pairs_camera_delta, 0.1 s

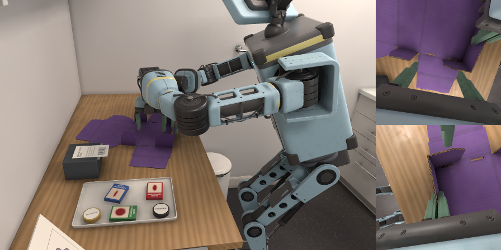R -58 29 1199, -7 100 4, -100 -7 5, 2. L -145 9 1104, -4 89 46, 100 7 -5, 88. Base. Camera 1409, 4 -89 -45

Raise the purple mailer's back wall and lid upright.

R: position x=-1 y=+9 z=+5 rotation rx=+0.1 ry=+0.0 rz=-0.4 grip=-2 | L: position x=-40 y=-11 z=-3 rotation rx=-0.1 ry=+0.2 rz=+0.7 grip=+9 | base forward=+0 left=+0 turn_left=+0.0
